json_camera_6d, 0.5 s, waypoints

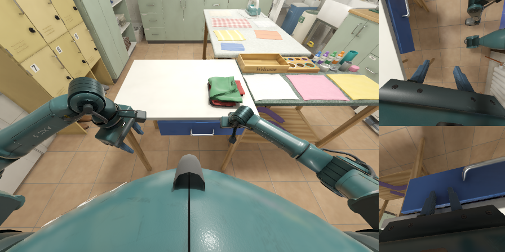R 194 2 714, -1 19 98, -100 0 -1, 30. L -182 49 462, 14 53 83, -29 83 -48, 60. Base. Head 0 52. Camera 1336, 0 -62 -78
{"right": {"position": [0.194, 0.002, 0.714], "rotation": [0.004, 0.982, -0.188, -1.000, 0.002, -0.011], "gripper": 0.030}, "left": {"position": [-0.182, 0.049, 0.462], "rotation": [0.946, 0.172, -0.274, -0.290, 0.828, -0.481], "gripper": 0.060}, "base": [0.000, 0.000, 0.000], "head": [-0.001, 0.901]}

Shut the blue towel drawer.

{"right": {"position": [0.194, -0.003, 0.718], "rotation": [-0.004, 0.984, -0.180, -1.000, -0.005, -0.006], "gripper": 0.030}, "left": {"position": [-0.182, 0.049, 0.463], "rotation": [0.946, 0.172, -0.274, -0.290, 0.828, -0.481], "gripper": 0.060}, "base": [0.000, 0.000, 0.000], "head": [-0.001, 0.901]}
